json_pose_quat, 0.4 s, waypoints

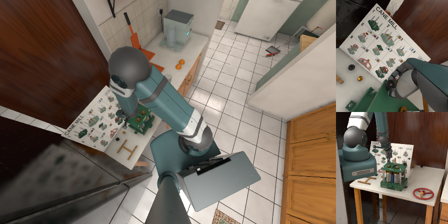R 394 330 182, 0 0 -100, 73 68 0, 7, tips 2 31 123, 18 62 125, 7 44 70. Base. Camera -2 152 929, 41 -15 -90, -35 -94 0
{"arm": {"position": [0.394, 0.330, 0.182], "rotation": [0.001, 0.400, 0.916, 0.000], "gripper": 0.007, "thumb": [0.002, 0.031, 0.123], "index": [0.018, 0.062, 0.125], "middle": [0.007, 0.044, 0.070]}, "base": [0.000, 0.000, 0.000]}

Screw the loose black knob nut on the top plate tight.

{"arm": {"position": [0.396, 0.327, 0.183], "rotation": [0.000, 0.404, 0.915, -0.001], "gripper": 0.017, "thumb": [0.014, 0.025, 0.124], "index": [0.017, 0.070, 0.126]}}
